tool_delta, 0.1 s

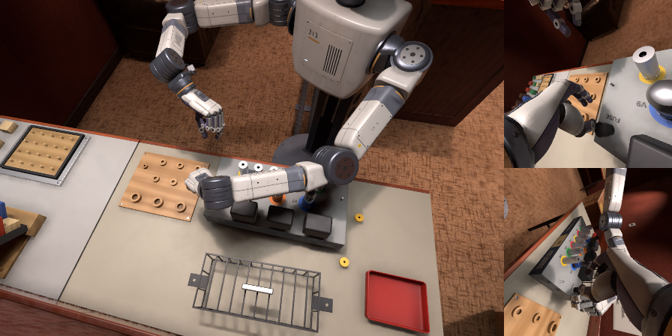R -152 648 468, -4 86 -52, 97 -9 -22, 12, tips 15 27 125, 15 66 125, 7 43 74, -10 41 66, -21 39 59. L -174 752 326, -14 99 -5, 52 3 -85, 34, tips 11 -24 123, 23 -73 125, 7 -73 125, -10 -40 66, -22 -39 60. Base. Camera 854, -4 88 47, 100 4 0

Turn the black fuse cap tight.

R500501499500500500500t500500500i500500500m500500500r500500500l500500500 L515503499500500500498t506497501i500500500m500500500r500501499l500500499 B500500500
